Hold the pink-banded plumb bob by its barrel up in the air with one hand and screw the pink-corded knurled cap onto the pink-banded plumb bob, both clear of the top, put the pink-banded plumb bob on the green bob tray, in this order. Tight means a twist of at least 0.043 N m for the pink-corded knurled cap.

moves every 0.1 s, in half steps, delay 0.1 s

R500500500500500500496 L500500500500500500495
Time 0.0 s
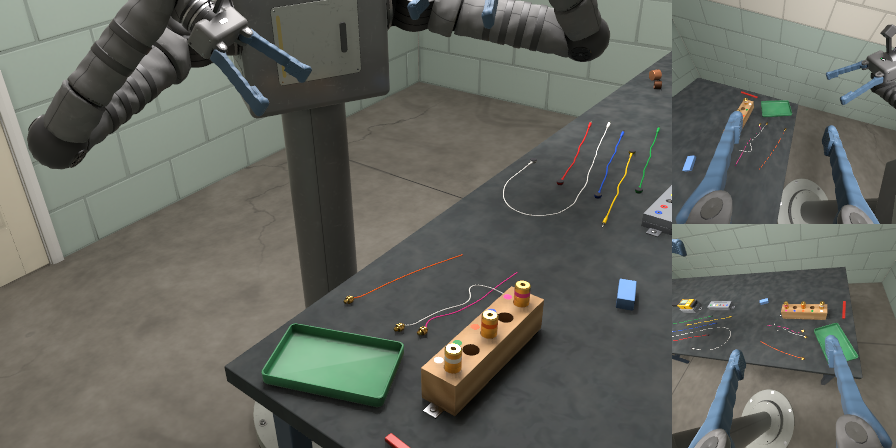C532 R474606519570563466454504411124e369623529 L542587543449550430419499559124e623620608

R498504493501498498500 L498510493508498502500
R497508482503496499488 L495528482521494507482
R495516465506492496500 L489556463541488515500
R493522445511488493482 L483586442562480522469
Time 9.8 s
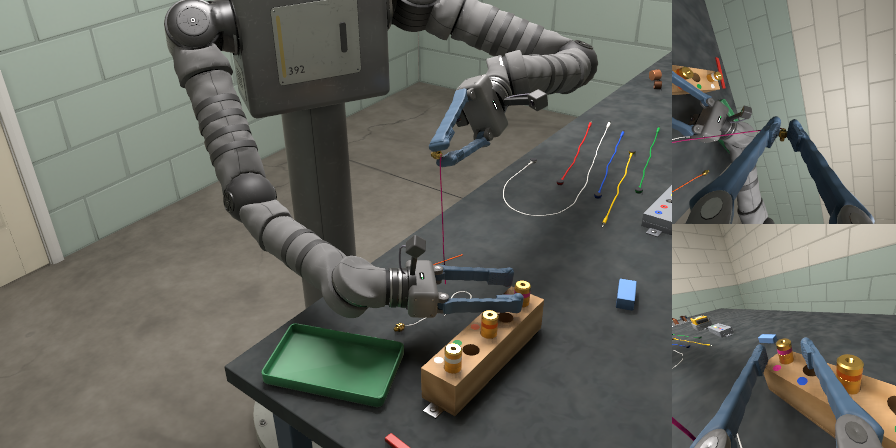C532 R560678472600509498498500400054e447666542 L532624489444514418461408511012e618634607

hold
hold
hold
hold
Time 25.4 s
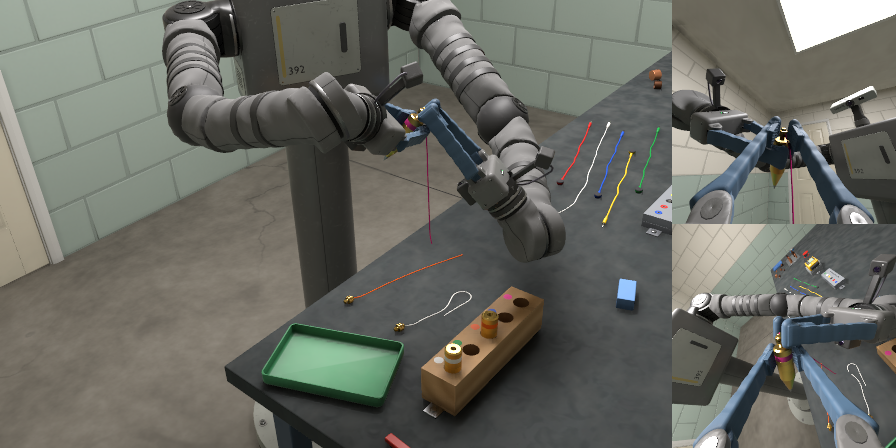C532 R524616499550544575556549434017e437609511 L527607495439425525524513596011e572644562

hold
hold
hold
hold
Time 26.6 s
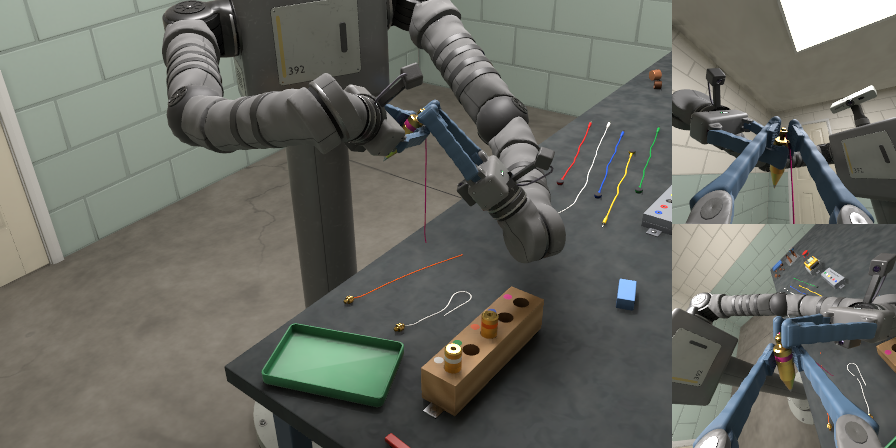C532 R524616499550544575556549433017e437609511 L527607495439425525524513596011e572644562

hold
L500502500501500498506
R498496499501502504500 L503500499497498491500
R496496499501504509500 L505496497493496477500
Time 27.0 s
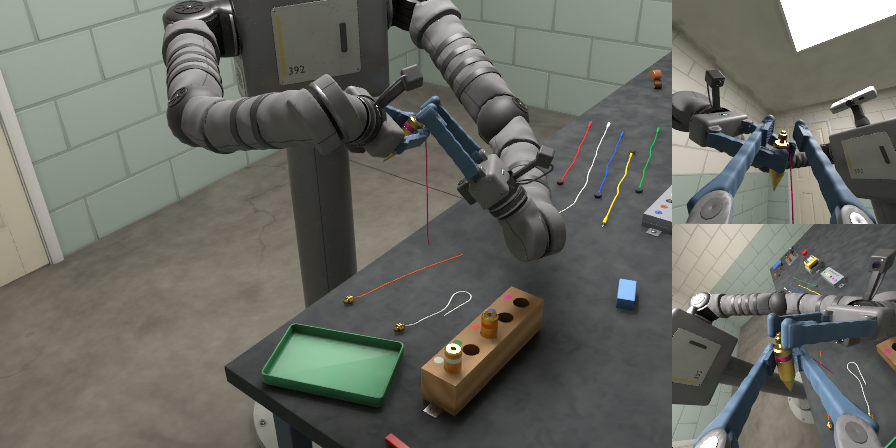C532 R524617499550544575556550433017e437610511 L527606495439425525524513596030e572644562

R492496498503506518500 L504490495487494456500
R489494496503508524500 L502490494485492436500
R487492494501508530500 L498492493482490425500
R487492494500508532500 L496500494482488419500
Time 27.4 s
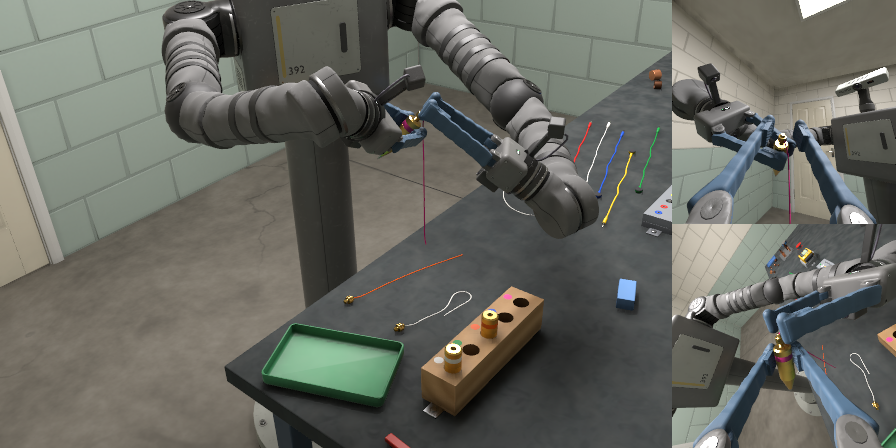C532 R522616499548548573548556432017e437608510 L528605495420446528524514596030e578635560

R489494494500508532500 L490504492491486419500e579392515
R489494494501508530500 L488510492505482420500e590380533
R491494495500508527500 L488514492528476421500e595364550
R491494495501506523500 L490516492550470424500e583344554
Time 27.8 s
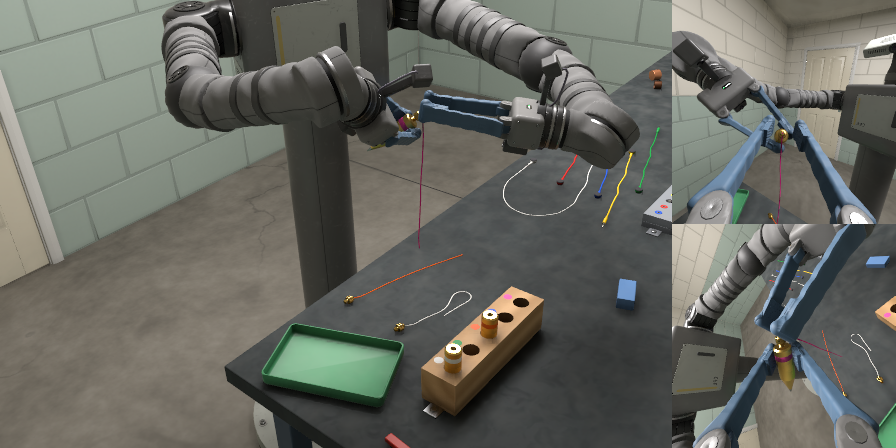C532 R520616497542556571533564431017e438601510 L526605493403490522521506598030e591617562

R492494498501506521500 L492516493570470428500e548330541
R490494497501504521500 L491516495583472432500e502326520
R493494496500504519500 L493514496590480437500e453340489
R495494496499504516500 L494510498587486444494e424376469
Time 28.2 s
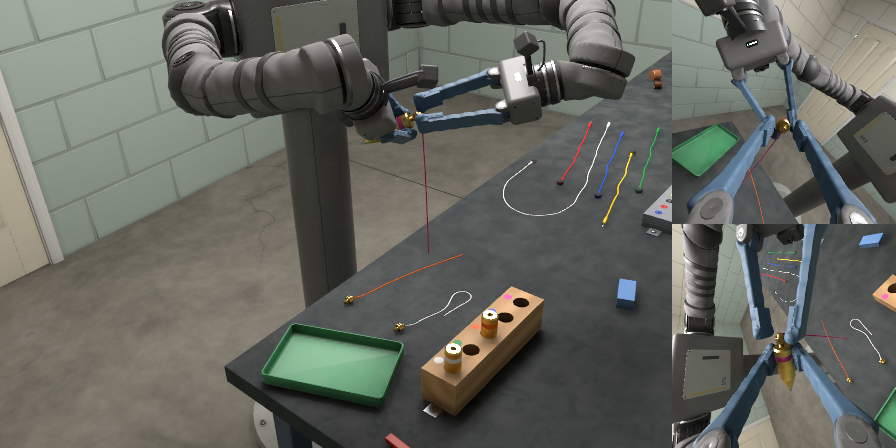C532 R519615497537560571522568430017e440596511 L524608492404525511500461592030e600590568

R497496497 L494506500563492462500e434426470
L491504501536494480492e461466483
L493504502
L493504502
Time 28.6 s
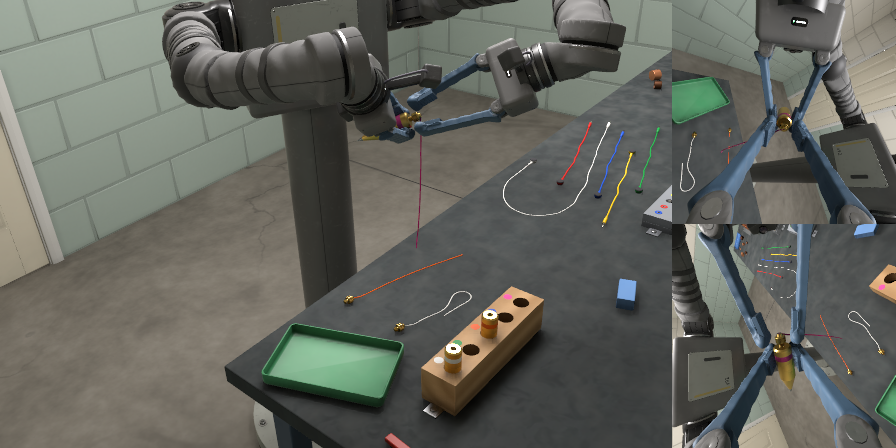C532 R518614496534563570517569429017e442593512 L523609492410540517484433572022e590574564

L496502501
L497500501500500500500
hold
hold
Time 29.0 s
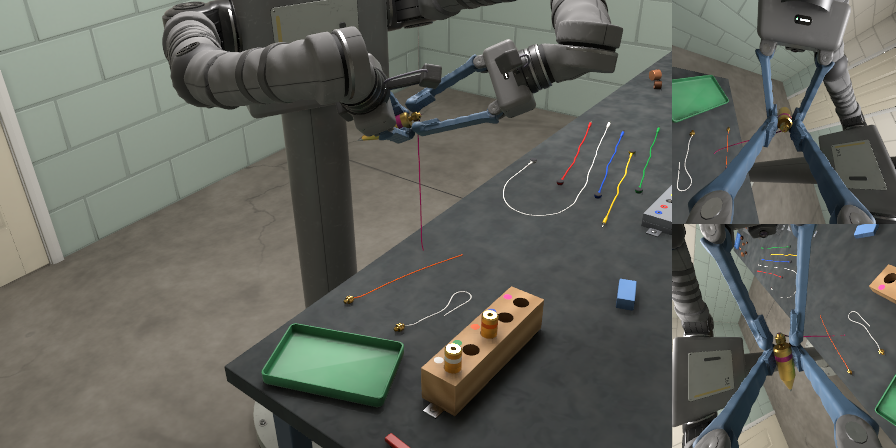C532 R518614496534563570517569429017e442593511 L522610493410540517483432572022e589573564

hold
hold
hold
hold
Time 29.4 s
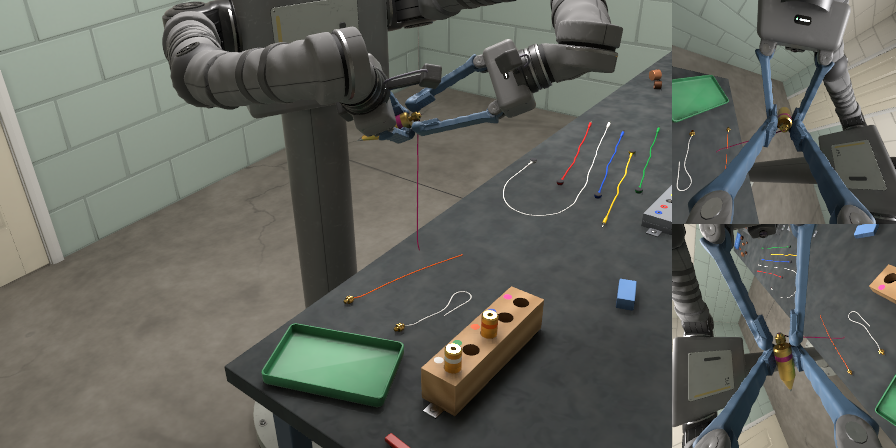C532 R518614496534563570517569429017e442593511 L522610493410540517483432572022e589573564

hold
hold
hold
hold
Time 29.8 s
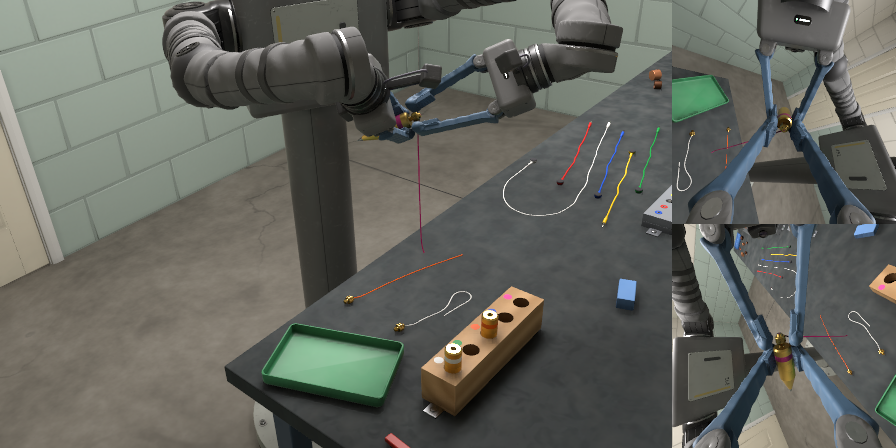C532 R518614496534563570517569429017e442593511 L522610493410540517483432572022e589573564

hold
hold
hold
hold
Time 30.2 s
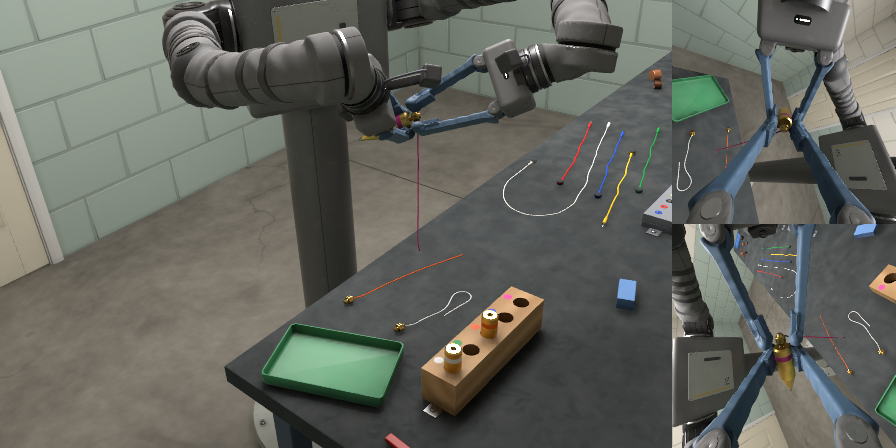C532 R518614496534563570517569429017e442593511 L522610493410540517483432572022e589573564

hold
L499498497501502498500
L499498497501502496487
hold
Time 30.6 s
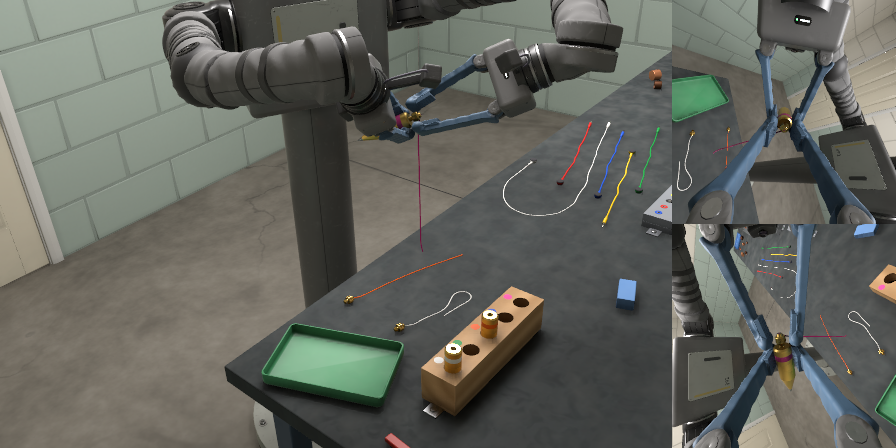C532 R518614496534563570517569429017e442593511 L522609492410541518483432572022e589573564

hold
hold
hold
L500500500500500500495
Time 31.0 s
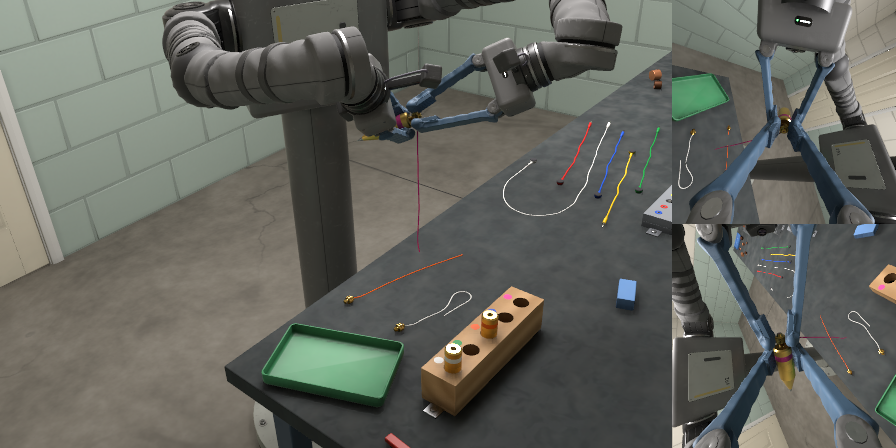C532 R518614496534563570517569429017e442593512 L522609492411542518483432571013e588573563

L500500500496502501500
L500500500468514507500
L500500500437530513500
L500500500405544520500
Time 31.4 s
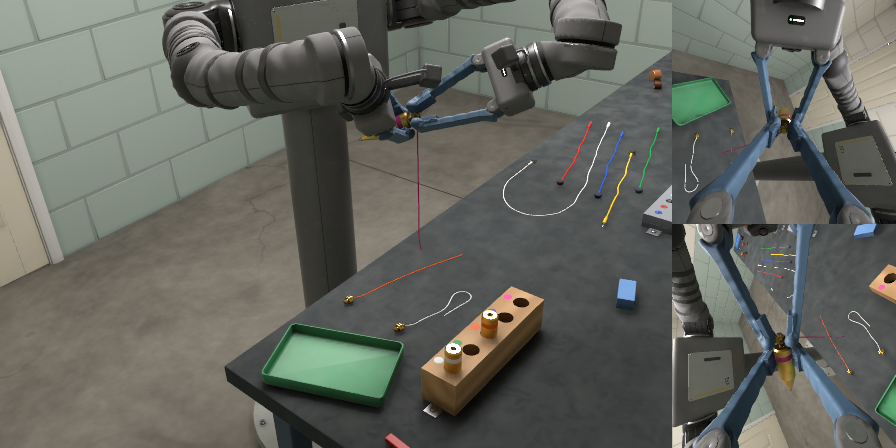C532 R518614496534563570517569429017e442593511 L522609492411542518487439578012e588573563

L500500500385554524500
L500500500376560527500e509522499
L500500500371562528500e501510498
L500500500369562527504e499502497
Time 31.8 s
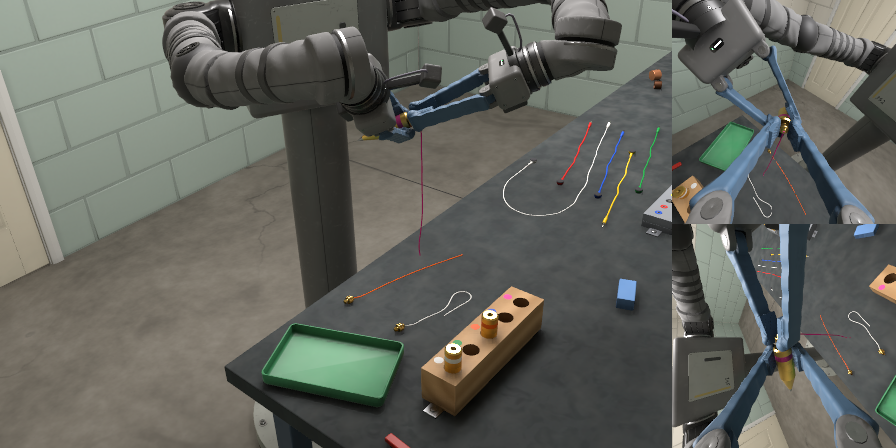C532 R518614496535563570517569429017e442593511 L522609492411542518521502598012e590577563

L500500500369562527500e498500499
L500500500369562527500e498500499
L500500500369562527500e498500499
L500500500369562527500e500500500
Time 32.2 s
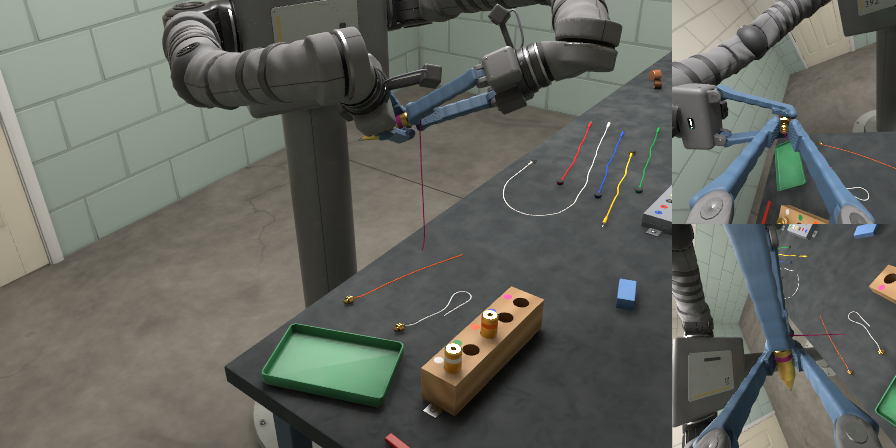C532 R518614496535563570517569429017e442593511 L522609492411541518544571554012e590577563

L500500500367562526500e500500500
L500500500367562526500e500498500
L500500500367562526500e500500500
R499498502 L500500500369562527500e500500500
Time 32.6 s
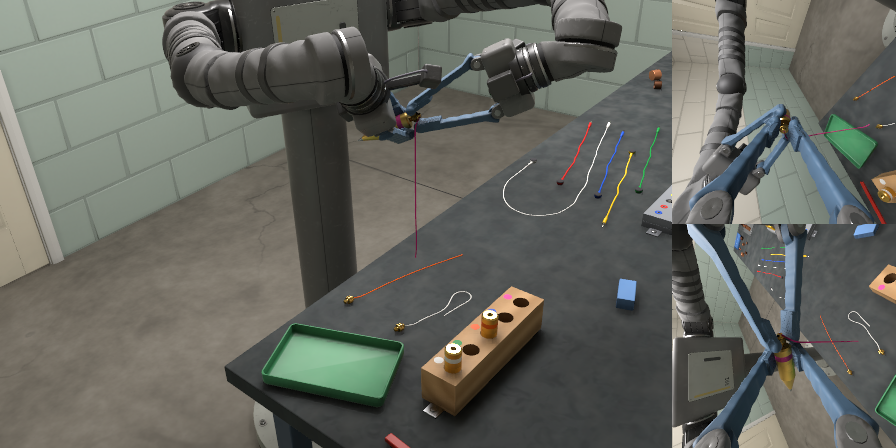C532 R518614496534563570517569429017e442593511 L522609492411541518535589471012e590577563

L500500500369562527500e500500500
L500500500369560527500e500500500
L500500500369560527500e502502501
L500500500369560527500e500500500
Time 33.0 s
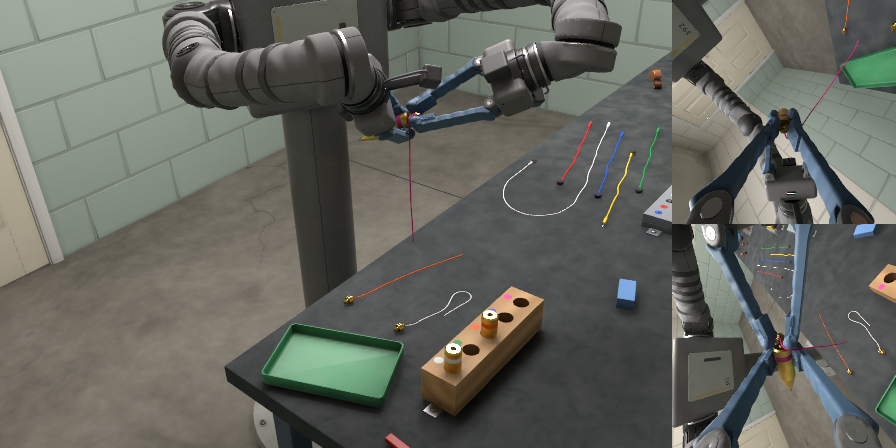C532 R518614496534563570517569429017e442593511 L522609492411541518501542409012e590578563

L500500500367562526500e500500500
L500500500367562526500e500502500
L500500500367562526500e500500500
L500500500369562527500e498500499
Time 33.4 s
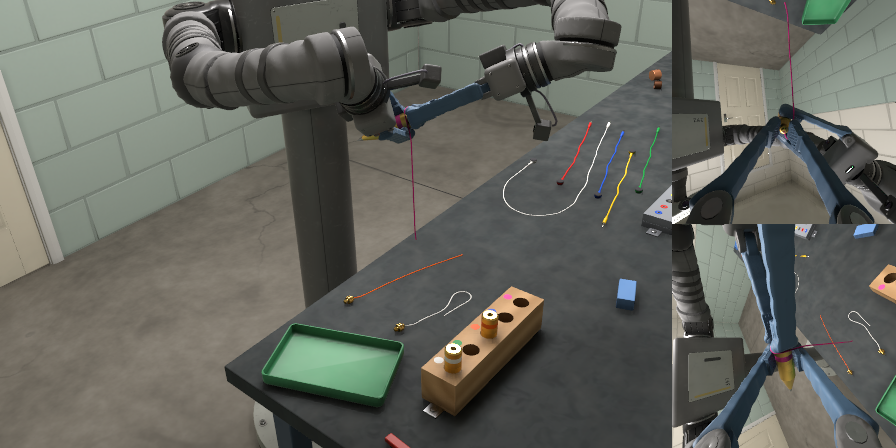C532 R518614496535563570517569429017e442593511 L522609492411542518465464413012e590578563

L500502500369562527500e500500500
L500500500369562527500e500502500
L501500498369560527500e504512499
L501500498378556526500e508520501
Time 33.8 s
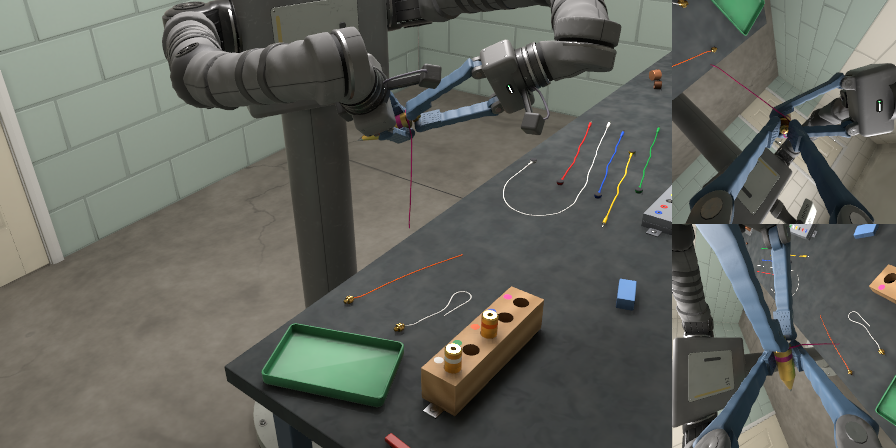C532 R518614496535563570517569429017e442593511 L522609492411542519455413481012e590578563

L501500498389552523500
L500500500414540518500e511534499
L500500500439528514510e511548497
L500500500466516508507e511544499
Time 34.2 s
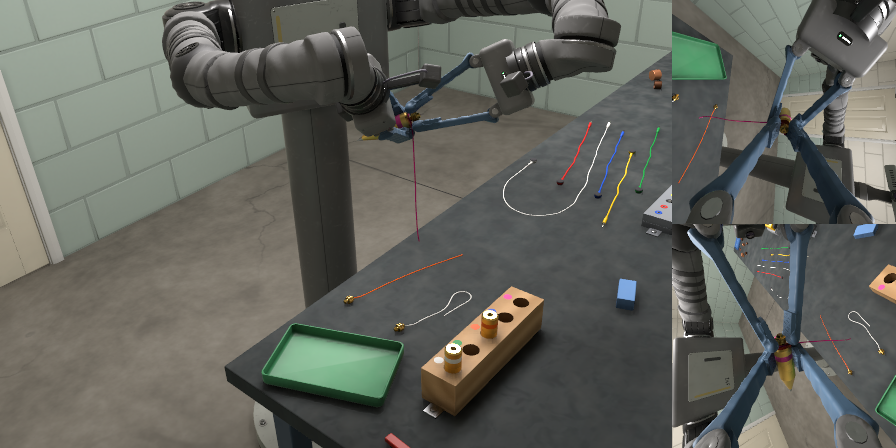C532 R518614496535563570517569430017e442593511 L522609492411542519470417547012e591582563

hold
hold
L500500500
hold
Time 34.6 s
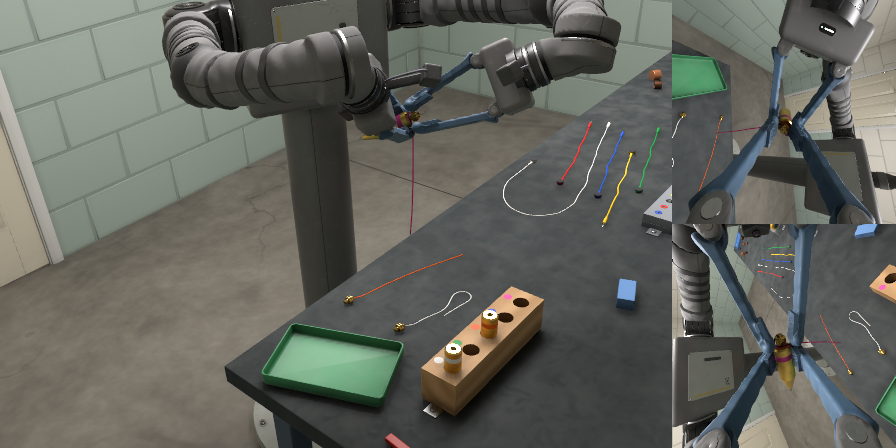C532 R518614497534563570517569429017e442593511 L522609492411542518475422557020e593587563

hold
hold
hold
hold
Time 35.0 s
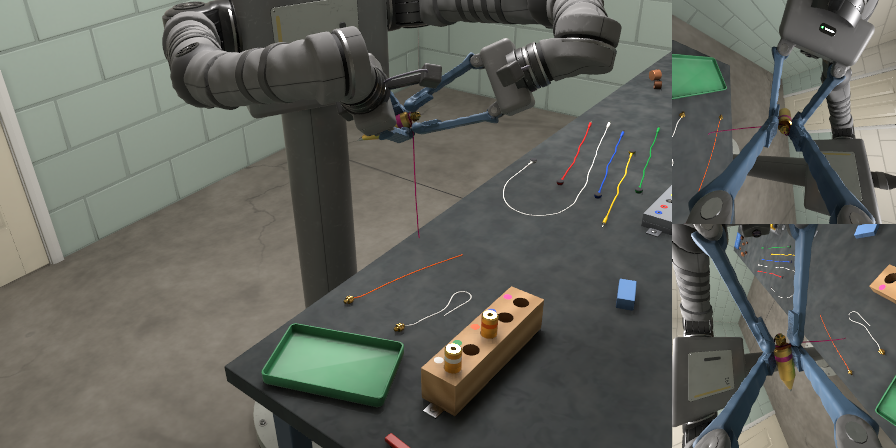C532 R518614497534563570517569429017e442593511 L522609492411542519475422557020e593587563

hold
hold
hold
hold
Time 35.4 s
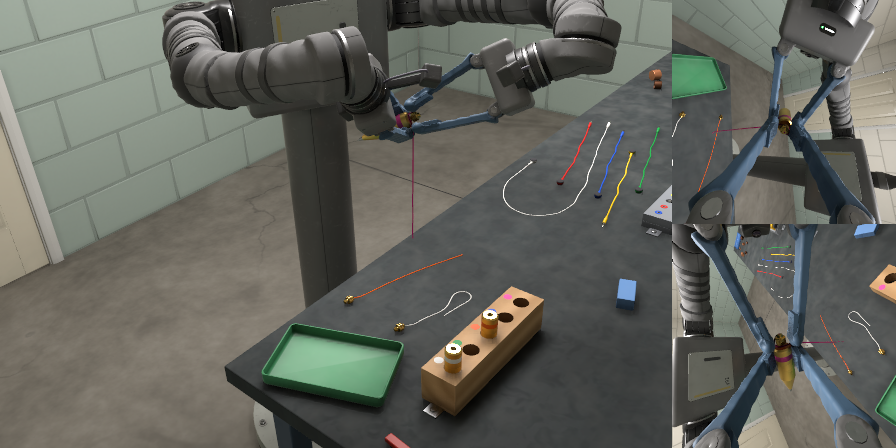C532 R518614496534563570517569429017e442593511 L522609492411542519475421557020e593587563

L500500500529486495500
L500500500563470487500
L500500500597454481500e493462502
L500500500615446476500e482440503
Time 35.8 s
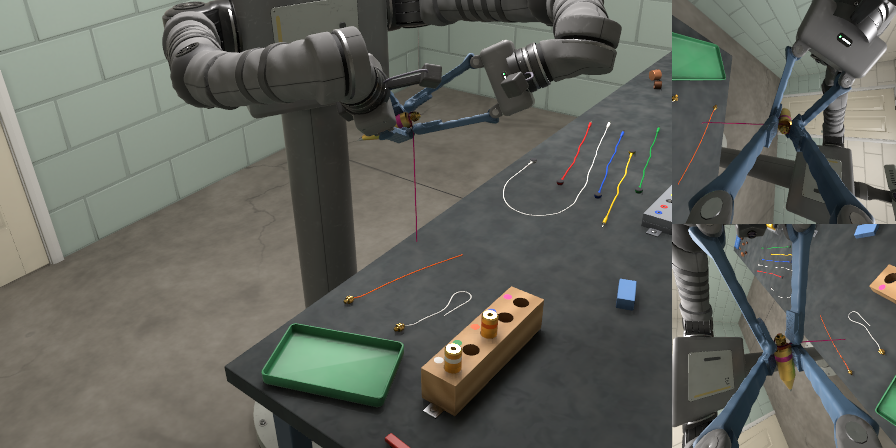C532 R518614496534563570517569429017e442593511 L522609492411542519467413535020e593586563

L500500500626440474500e479434501
L500498500631438473500e477444501
L502500501631438471500
L502500501631440473500
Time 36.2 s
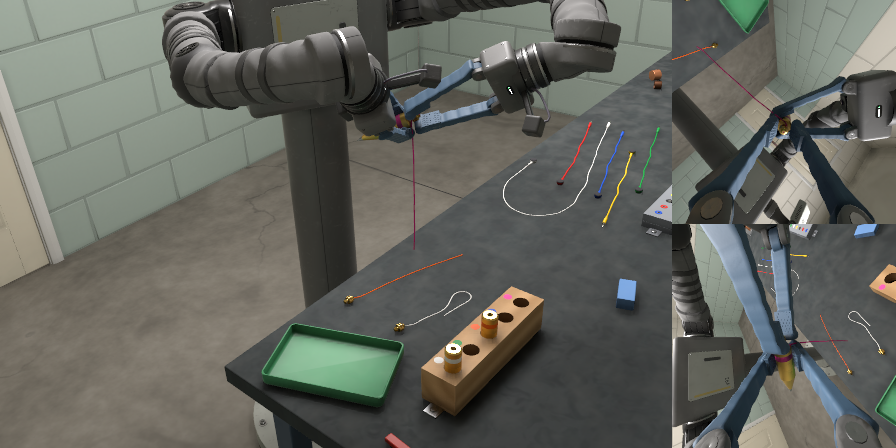C532 R518614496534563570517569429017e442593511 L522609492411541518455423455020e590576563

L500500500631440473500
L500500500631440473500
L500500500631440473500e486484498
L500500500631440471500e492490499
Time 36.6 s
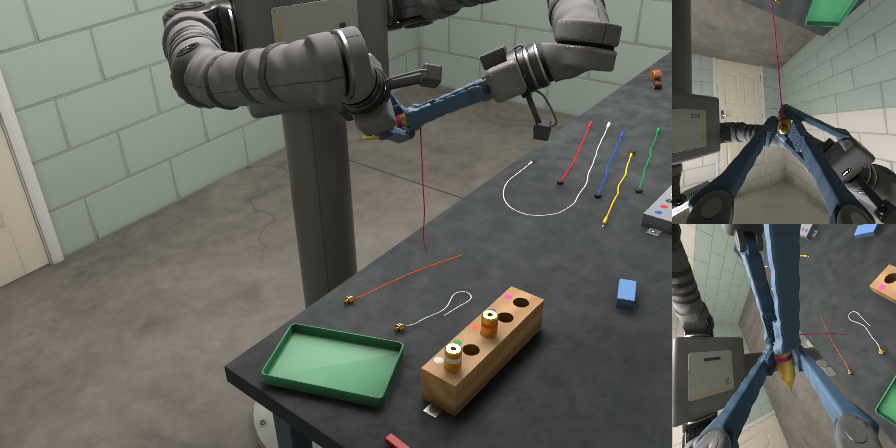C532 R518614496534563570517569429017e442593511 L522609492411541518474488404020e587571563

L500500500631438471500e496494499
L500500500631438473500e500500500
L500500500631438473500e498498499
L500500500631438473500e501502498
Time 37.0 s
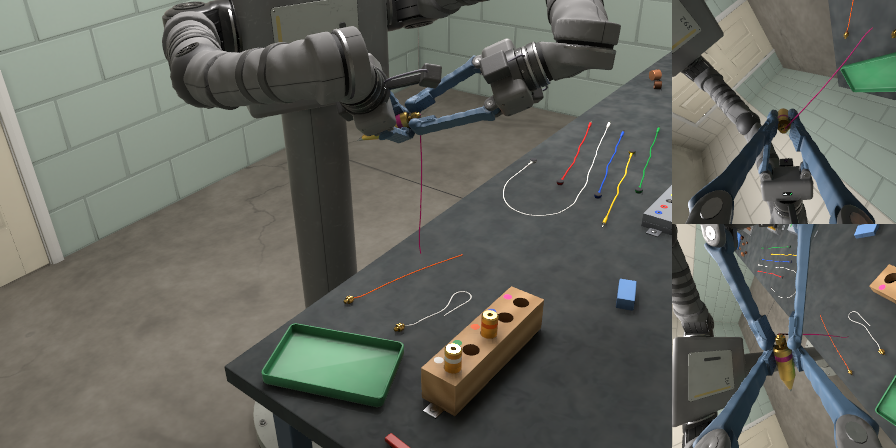C532 R518614496534563570517569429017e442593511 L522609492411542518513562422020e586570563

L500500500633440474500e501504498
L500500500633438474500e499502497
L500500500633438474500e500502500
L500500500631438473500e500498500
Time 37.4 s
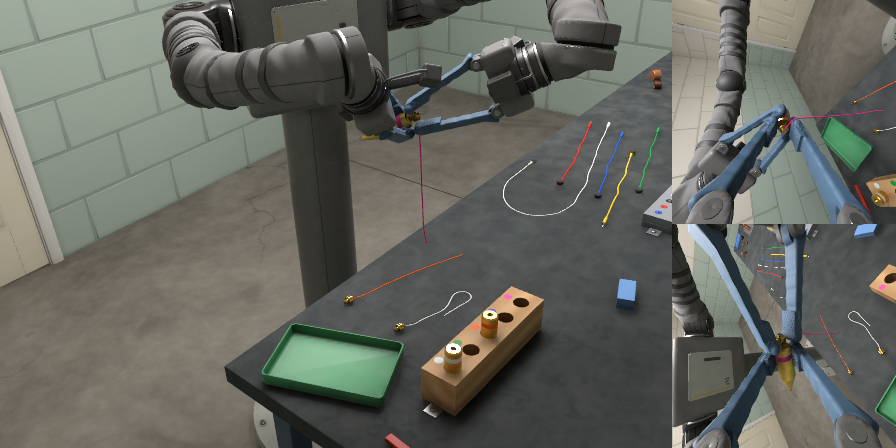C532 R518614496534563570517569429017e442593511 L522610492411542518542591497020e586570563

L499500502631440473500e500500500
L500500500631438473500e500502500
L500500500631438473500
L500500500631438473500e502502501
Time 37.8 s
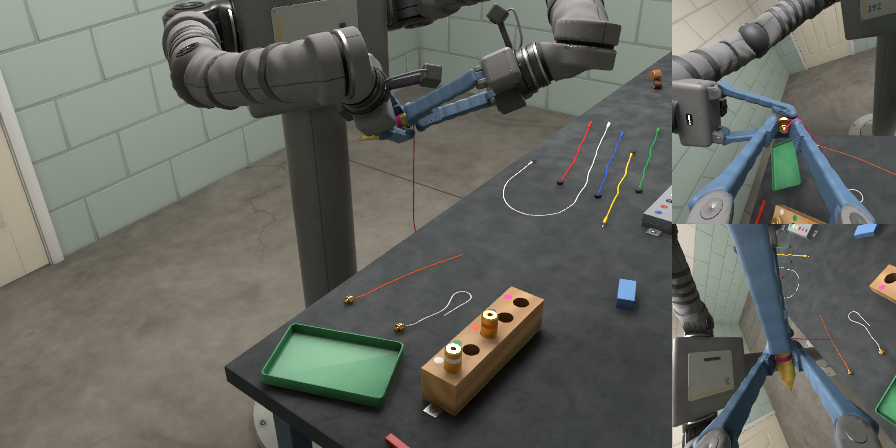C532 R518614496534563570517569429017e442593511 L522609492411542518541554574020e586570563

L500500500631438473500e500502500
L500500500630440475500e503504499
L500500500624442475500e494494498
L500500500611448477500
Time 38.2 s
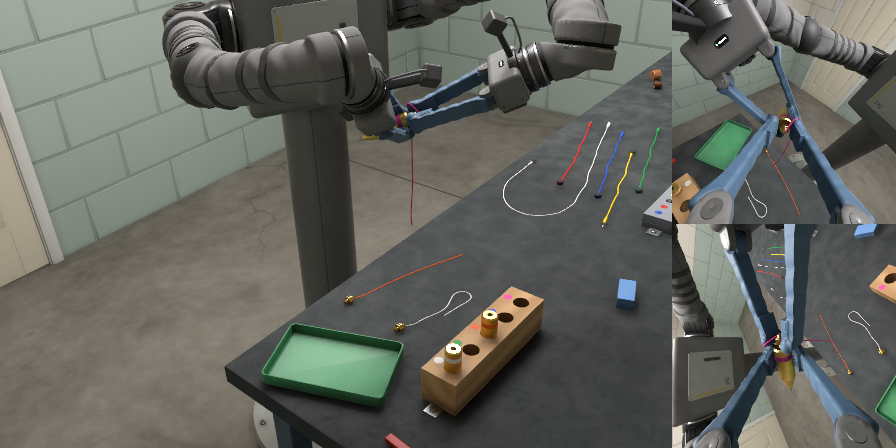C532 R518614496534563570517569429017e442593511 L522609492411542519510478597020e586570563

L500500500586460482500
L500500500561472488490
L500500500533484494500
hold
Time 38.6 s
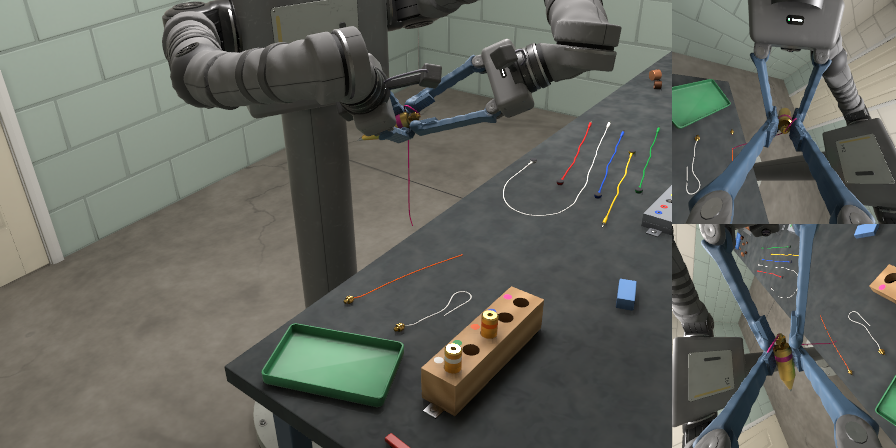C532 R518614496534563570517569429017e442593511 L522610492411541519485435574020e584568562

hold
L502500501501500498495
hold
hold
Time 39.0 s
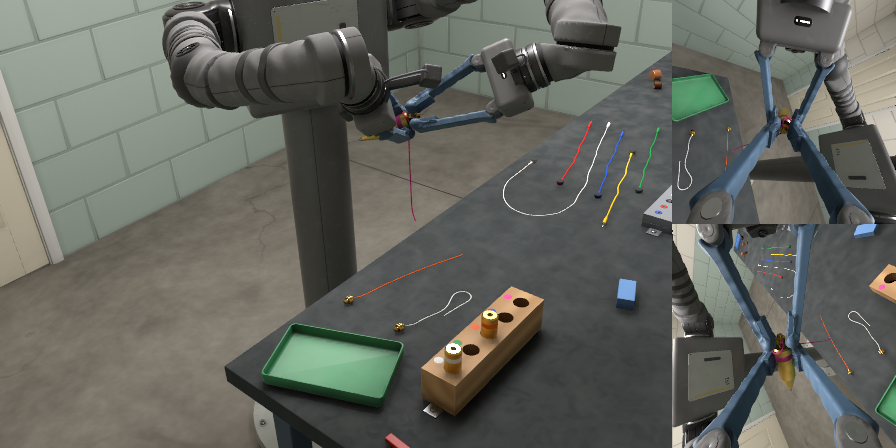C532 R518614496534563570517569430017e442593511 L522609492411542519483432572012e584568562

L501500498
hold
hold
hold
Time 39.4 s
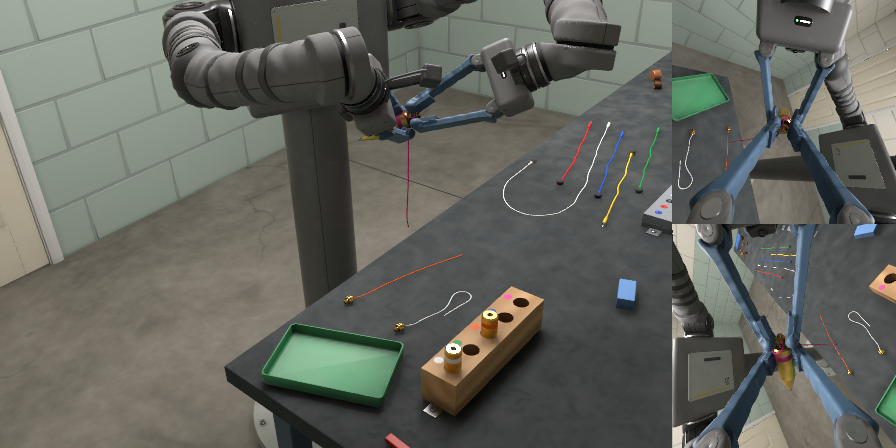C532 R518614496534563570517569429017e442593511 L522609492411542519483432572012e584568562

hold
hold
L500500500468514507500
L500500500437528513500
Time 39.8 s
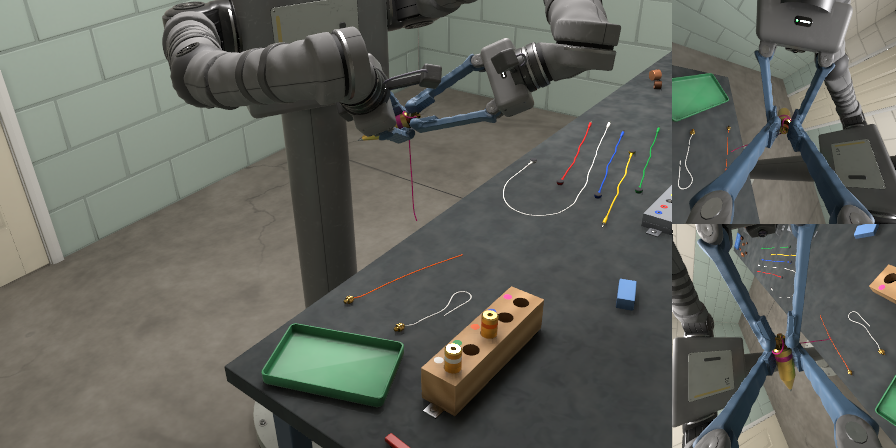C532 R518614496534563570517569429017e442593511 L522609492411542519484433572012e584568562

L500500500403544521500
L500500500384554526500
L501500498374560526500
L503500499369562527500
